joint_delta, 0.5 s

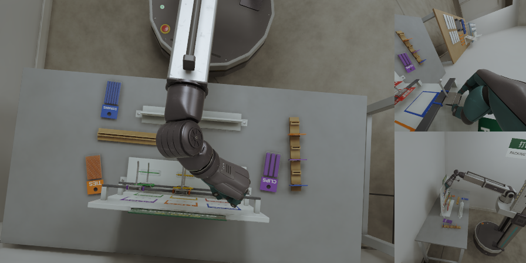R joints -13 102 236 41 -73 -107, 805 290 1175, 56 15 -81, -26 97 0, 5, tips 14 30 122, 16 68 123, 7 33 73, -8 29 66, -17 31 58. Torso joints 702. Base. Camera 777 204 2066, -9 -3 -99, -34 94 0

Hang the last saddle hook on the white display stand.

R497495503492495514495t501507498i501493499m500500500r500500499l501500500 B500500500
